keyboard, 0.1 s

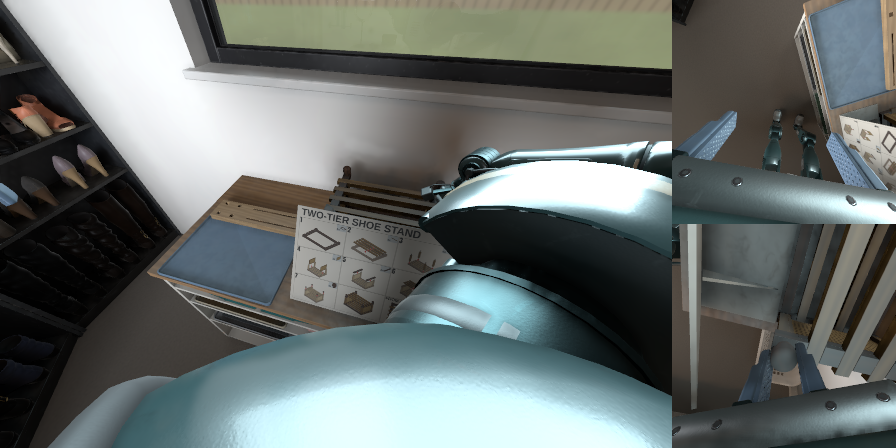R 296 463 403, 0 100 0, -20 0 98, 28. L -459 178 177, 0 100 0, 74 0 67, 110. Base. Head -42 47. Camera 673, 0 73 68, 100 0 0

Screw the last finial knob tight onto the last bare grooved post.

R> e13 x28
